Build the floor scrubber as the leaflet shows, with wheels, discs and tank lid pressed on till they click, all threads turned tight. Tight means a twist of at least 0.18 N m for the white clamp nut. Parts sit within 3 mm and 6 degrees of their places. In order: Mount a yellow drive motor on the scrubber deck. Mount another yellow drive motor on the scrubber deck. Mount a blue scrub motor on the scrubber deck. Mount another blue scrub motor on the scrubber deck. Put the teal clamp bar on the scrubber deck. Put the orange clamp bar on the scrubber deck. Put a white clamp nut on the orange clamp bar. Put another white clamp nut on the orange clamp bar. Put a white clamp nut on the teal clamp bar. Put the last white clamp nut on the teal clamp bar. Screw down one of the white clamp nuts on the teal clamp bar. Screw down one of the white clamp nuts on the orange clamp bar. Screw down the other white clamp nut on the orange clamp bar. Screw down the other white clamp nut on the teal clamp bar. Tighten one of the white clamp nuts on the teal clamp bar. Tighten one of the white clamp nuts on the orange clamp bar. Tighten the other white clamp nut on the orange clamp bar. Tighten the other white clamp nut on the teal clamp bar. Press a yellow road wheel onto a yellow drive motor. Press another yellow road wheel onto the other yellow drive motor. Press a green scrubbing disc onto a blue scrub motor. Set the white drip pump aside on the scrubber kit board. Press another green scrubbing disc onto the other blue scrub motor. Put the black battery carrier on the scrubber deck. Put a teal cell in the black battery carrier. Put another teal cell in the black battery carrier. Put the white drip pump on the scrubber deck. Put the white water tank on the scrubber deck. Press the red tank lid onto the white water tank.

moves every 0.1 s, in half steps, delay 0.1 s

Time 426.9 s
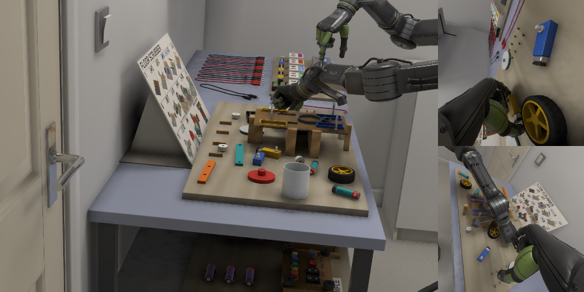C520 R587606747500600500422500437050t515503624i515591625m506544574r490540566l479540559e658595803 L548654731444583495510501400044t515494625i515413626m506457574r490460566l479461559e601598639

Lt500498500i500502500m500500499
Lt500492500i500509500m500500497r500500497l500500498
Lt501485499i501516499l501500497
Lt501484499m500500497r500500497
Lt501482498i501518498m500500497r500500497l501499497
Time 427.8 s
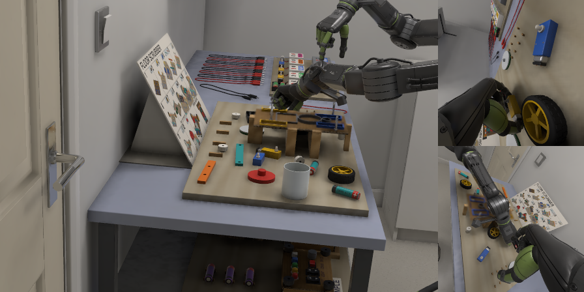C520 R587606747500600500422500437050t515503624i515591625m506544574r490540566l479540559e658595803 L548654731444583495510501400040t515491624i515416625m506456568r490460560l479460554e601598639

L502442497t500482498m500500497r500499498l500499498
R502496497 L499412487505494496500
L496396471512484486500
L492404451521472476500m500499498r500499499l500499499
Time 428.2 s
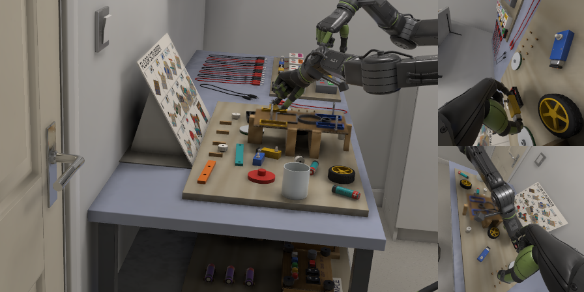C520 R587606747500600500422500437050t515503624i515591625m506544574r490540566l479540559e657595803 L548640730446584495513503401040t515491624i515416625m506456565r490459558l479459552e599593637

L490428437529464469500
L488450429533462467500
L488460429534460465500r499499499
L489464427534460465500
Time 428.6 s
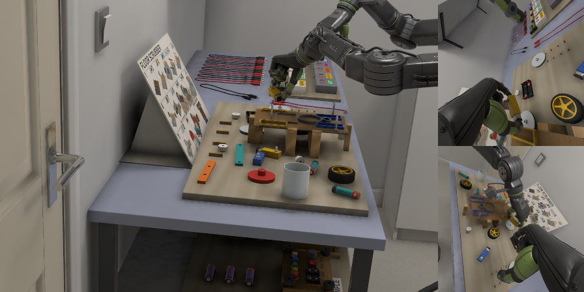C520 R587606747500600500422500437050t515503624i515591625m506544574r490540566l479540559e657595802 L546626717467594503540517410040t515491624i515416625m506455563r490459557l478459551e597589623

L491464428534460465500e508504432
L489464427534460465500
L488464429533460467500
L489468427534460465500
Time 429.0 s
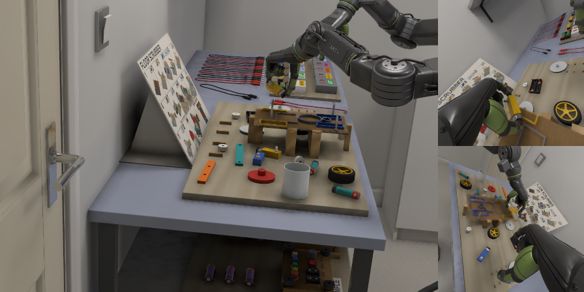C520 R587606747500600500422500437050t515503624i515591625m506544574r490540566l479540559e658595803 L544619702489597522570523433040t515491624i515416625m506455563r490458556l478458551e598591608

L491468428534462465500
L491468426534462465500
L491466426534460465500
L493472429533462467500
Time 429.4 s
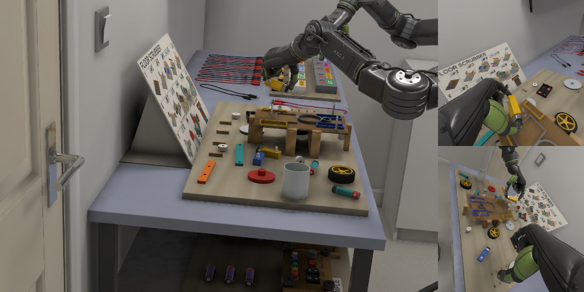C520 R587606747500600500422500437050t515503624i515591625m506544574r490540566l479540559e658595803 L542612687505589545591515462040t515491624i515416625m506455563r490458556l478458551e602594596

L495484433529464469500
L497510444524470473500e524516461
L496540456519476479500e524522468
L499560473512486489500
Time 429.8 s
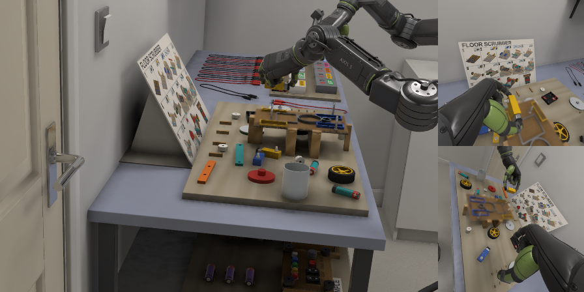C520 R587606747500600500422500437050t515503624i515591625m506544574r490540566l479540559e658595803 L540611675509576564599498487040t515491624i515416625m506455563r490458556l478458551e607597585

L501568488
L502566497501500498500
L502558501
L503540499
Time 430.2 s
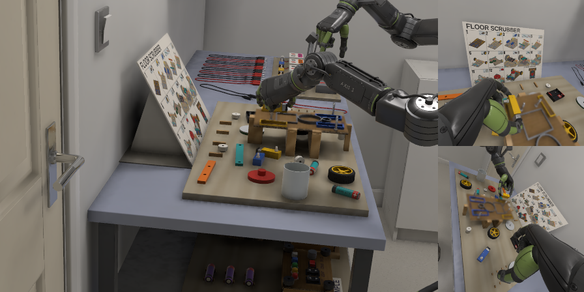C520 R587606747500600500422500437050t515503624i515591625m506544574r490540566l479540559e658594803 L540625673510573567599495491040t515491624i515416625m506455563r490458556l478458551e611604583

L503518499
hold
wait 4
L503496499
hold
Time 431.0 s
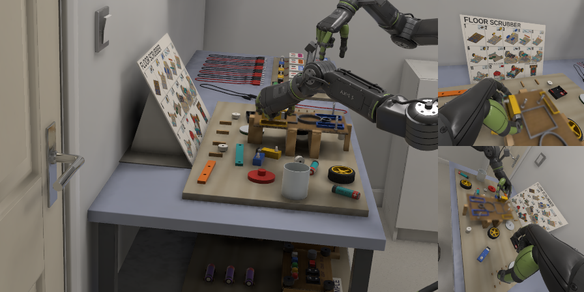C520 R587606747500600500422500437050t515503624i515591625m506544574r490540566l479540559e658594803 L540629673510574567599495491040t515491624i515416625m506455563r490458556l478458551e612606583

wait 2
L501498498496500502500
L502500497492498504500
L502504497493498503500
L502508497
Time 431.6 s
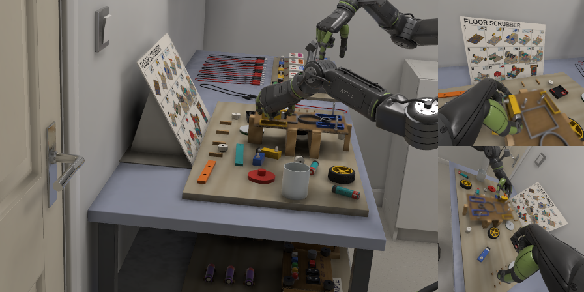C520 R587606747500600500422500437050t515503624i515591625m506544574r490540566l479540559e658594803 L540630673508576565600496492040t515491624i515416625m506455563r490458556l478458551e612606583

L502506501t499482498i502518498r500499499
L498502506
L499502504509500501500
L502504497519500504500
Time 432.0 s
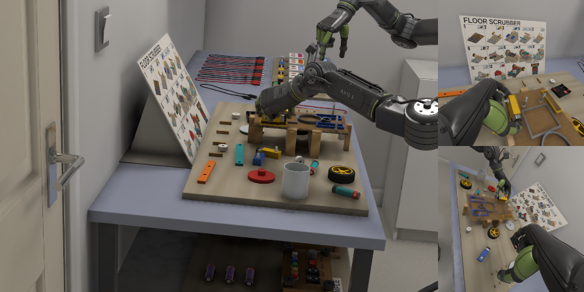C520 R587606747500600500422500437050t515503624i515591625m506544574r490540566l479540559e658594803 L540631673508576564600496492040t513491624i515416625m506455563r490457556l478458551e612606584

L504510491528500505500t503482499
L502510489531500504500
L502508489524500504500
L503504492
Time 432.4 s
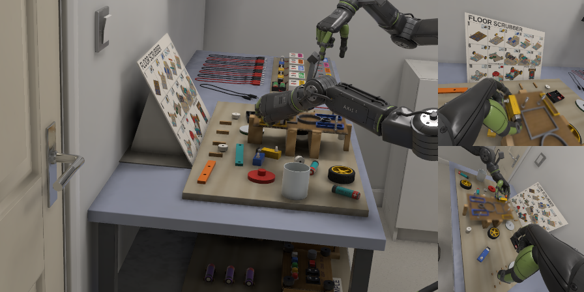C520 R587606747500600500422500437050t515503624i515591625m506544574r490540566l479540559e658594803 L540633673506564577600500491040t513491624i515416625m506455563r490457556l478458551e616612581

L503502495
hold
hold
Li501516499
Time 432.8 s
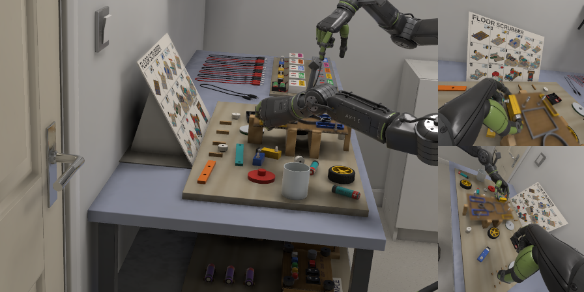C520 R587606747500600500422500437050t515503624i515591625m506544574r490540566l479540559e658594803 L540634672506560580600502492040t514491624i515416625m506455563r490457556l478458551e618613580

Lt500491500i500508500
L503496499t500501500i500499500
Lt500503500i500498500
L501494498t500504500i500496500
L502486487t500505500i500495500m500501503r500501502l500501502
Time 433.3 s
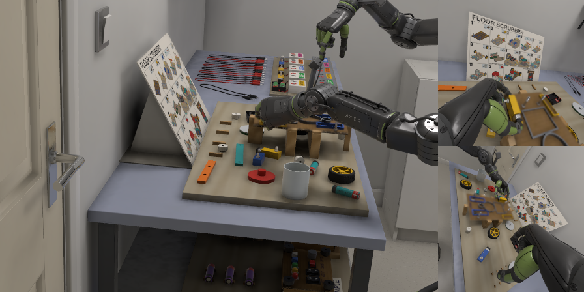C520 R587606747500600500422500437050t515503624i515591625m506544574r490540566l479540559e658594803 L540633672506560580600502492043t514493624i515414625m506455563r490457556l478458551e618613580

L501480474t501504500m500501507r500501504l501503503e502484482
L500478471t501502500m500502507r500503505l501502505
L499480473m500500506r500501506l500501503
L500486486m500500505l500500502
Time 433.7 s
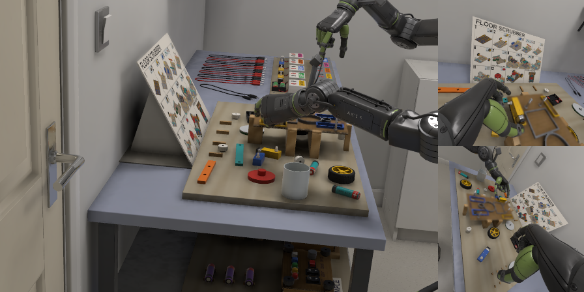C520 R587606747500600500422500437050t515503624i515591625m506544574r490540566l479540559e658595803 L540630668506560579600502492049t515497624i515409625m506457569r490459560l479461555e619611577

L502494494r500499503l500500502
Lr500500502
Lr500500502l501500502
L501498498500502500500t500503500i500497500
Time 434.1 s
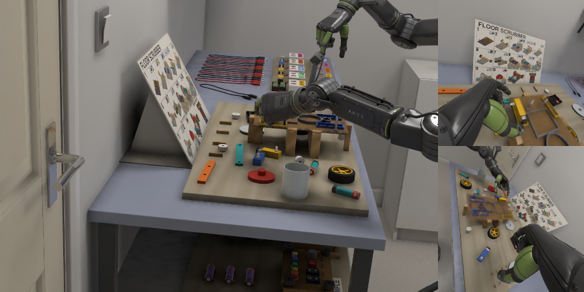C520 R587606747500600500422500437050t515503624i515591625m506544574r490540566l479540559e658595803 L539629666506560579600502492049t515497624i515409625m506457574r490459565l478461558e619610576

L499504497491506503500l500500502
L497512498479510505500l500500501
L497520498467516506500
L495524497459520510500
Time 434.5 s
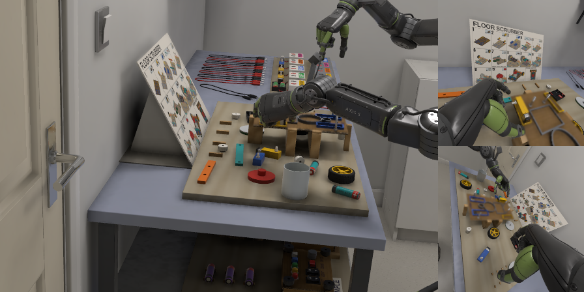C520 R587606747500600500422500437050t515503624i515591625m506544574r490540566l479540559e658595803 L539631665508568572599503486053t515500624i515406625m506457574r490459566l478461559e617609577

L495526494456522511500
L495528494454522510500
L495528497457522509500
L497528498462520510500
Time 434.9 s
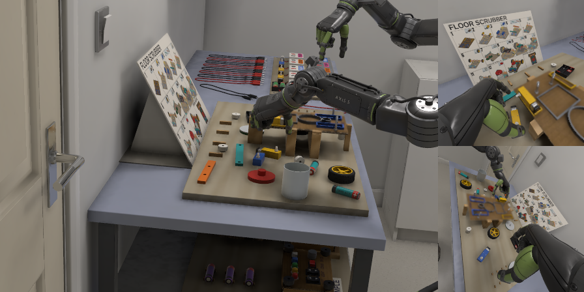C520 R587606747500600500422500437050t515503624i515591625m506544574r490540566l479540559e658595803 L537638664512589544595503469053t515500624i515406625m506457574r490459566l478461559e612604582

L498530496467516509500
L499528497475512507500
L499518497486506503500
L501504498
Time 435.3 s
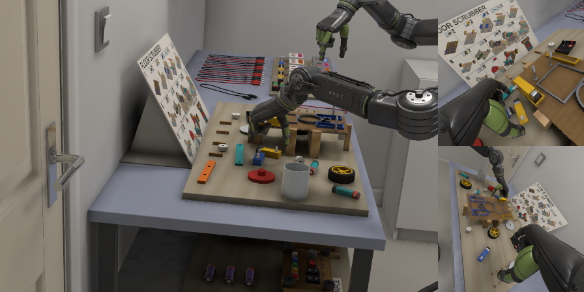C520 R587606747500600500422500437050t515503624i515591625m506544574r490540566l479540559e658595803 L536645662510597523591500458053t515500624i515406625m506457574r490459566l478461559e608602587

hold
hold
L506508502
L508518506e502504501
L507522507
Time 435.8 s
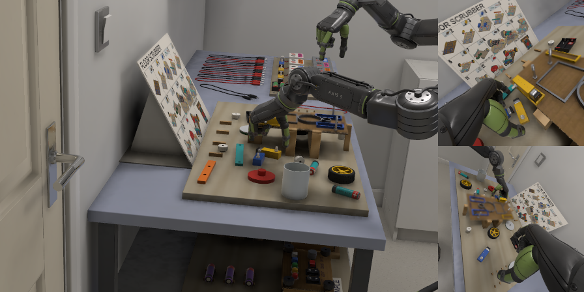C520 R587606747500600500422500437050t515503624i515591625m506544574r490540566l479540559e658595803 L536646662510597522591500458053t515500624i515406625m506457574r490459566l478461559e608602588

L507520505
L505520503
L503516502
L502508501
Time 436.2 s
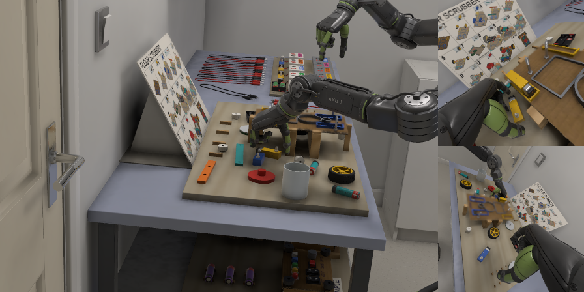C520 R587606747500600500422500437050t515503624i515591625m506544574r490540566l479540559e658595803 L538651664511597522591500458053t515500624i515406625m506457574r490459566l478461559e608604588

L503502499
hold
hold
Lt500494500i500506500
Lt500488500i500512500
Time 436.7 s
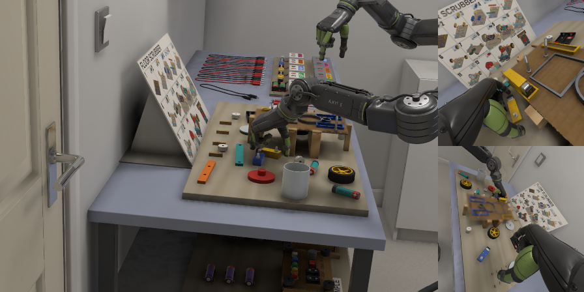C520 R587606747500600500422500437050t515503624i515591625m506544574r490540566l479540559e658595803 L538653664510597522591500458053t515500624i515406625m506457574r490459566l478461559e608605589

Lt500489500i500511500
Lt500498500i500502500
Lt500493500i500507500m500500498r500500498l500500498
Lt501486499i501514499m500500497r500500497l501500497
Lt501483499i502516499m500500497
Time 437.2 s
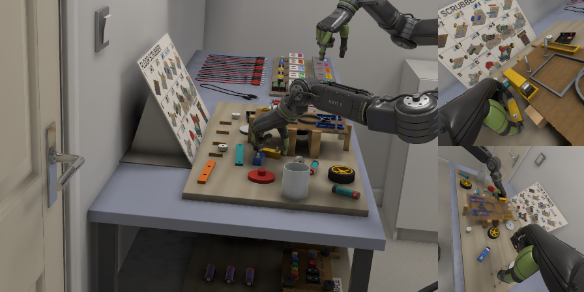C520 R587606747500600500422500437050t515503624i515591625m506544574r490540566l479540559e658595803 L538653664510597522591500458041t515492625i515415625m506457573r490459565l478461558e608605589

Lt501481498i502518498m500500497r500500497l501499497
Li501518498m500500497r500500497
Lm500500497l501499498
Lm500500497r500500497l500500498
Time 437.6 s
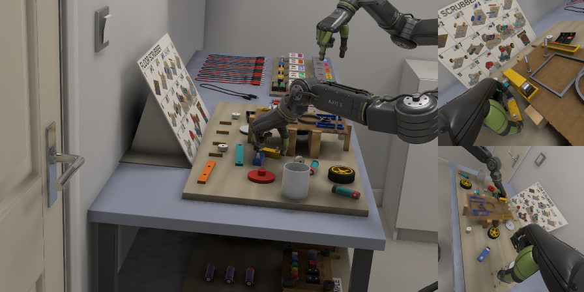C520 R587606747500600500422500437050t515503624i515591625m506544574r490540566l479540559e658595803 L538653664510597522591500458039t515491624i515416625m506457569r490459561l479460555e608605589

L501494498
L499478494m500500497r500499497l500500498
L498458489
L493440478
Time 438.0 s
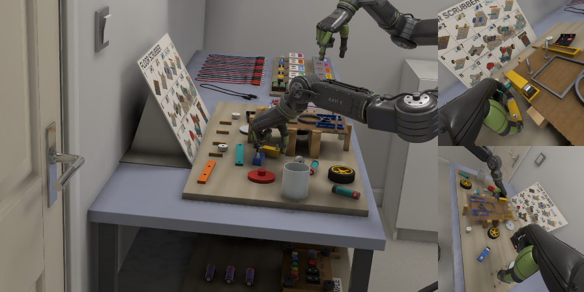C520 R587606747500600500422500437050t515503624i515591625m506544574r490540566l479540559e658595803 L537650664510597522591500458039t515491624i515416625m506457565r490459558l479460553e608604588

L489424470m500499498r500499498l500499499
L493400478
L501380496500504500500e488446496
L521388526500518500500e483450510
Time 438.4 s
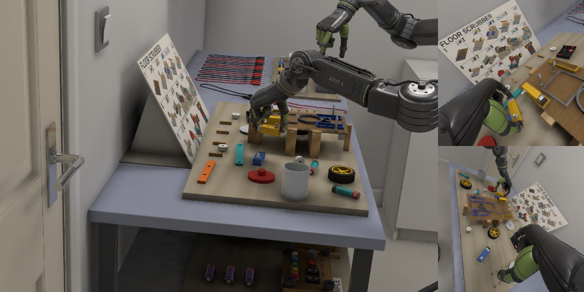C520 R587606747500600500422500437050t515503624i515591625m506544574r490540566l479540559e658595803 L535632659510597522591500458040t515491624i515416625m506456563r490458556l478459551e607597586

L540410554500534500500e481464524
L558458581500550500500e479486537
L570494599500560500500
L575514603500564500500
